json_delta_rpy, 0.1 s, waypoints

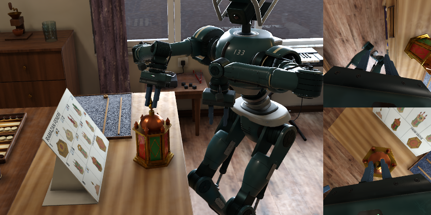R 504 -5 243, 37 18 -91, 44 -90 0, 21. L 338 192 197, 0 0 -100, 60 -80 0, 40. Base. Camera 1232 1194 880, -49 -76 -42, -83 56 -3

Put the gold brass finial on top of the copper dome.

{"right": {"position": {"x": 0.0, "y": 0.0, "z": -10.0}, "rotation": {"roll": 0.2, "pitch": -0.1, "yaw": -0.1}, "grip": 0.00}, "left": {"position": {"x": 0.4, "y": 0.2, "z": 0.7}, "rotation": {"roll": -0.1, "pitch": -0.1, "yaw": 0.0}}, "base": {"forward": 0.3, "left": 0.6, "turn_left": 0.0}}
